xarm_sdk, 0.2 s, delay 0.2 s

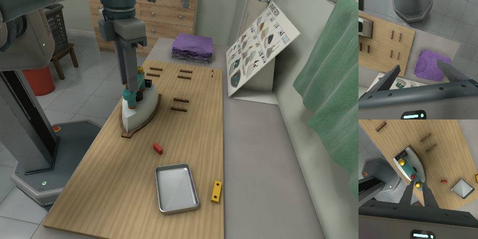R 407 -418 156, 0 0 -100, 38 -92 0, 30. L 660 -14 263, 0 0 -100, 0 100 0, 128. Base. Camera 394 -882 448, 24 69 -68, 96 -28 6
right.set_servo_cartesian([406.8, -418.3, 155.9, 179.9, 0.0, 22.5])
right.set_gripper_position(196)
left.set_servo_cartesian([660.3, -14.1, 262.8, 179.9, -0.1, -180.0])
left.set_gripper_position(850)
base.move(0.0, 0.0, 0.0)

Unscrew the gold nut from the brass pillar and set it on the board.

right.set_servo_cartesian([407.0, -418.2, 164.5, 180.0, 0.0, 16.5])
right.set_gripper_position(229)
left.set_servo_cartesian([660.4, -14.2, 262.8, 180.0, -0.1, -180.0])
base.move(-0.1, 0.0, 0.0)
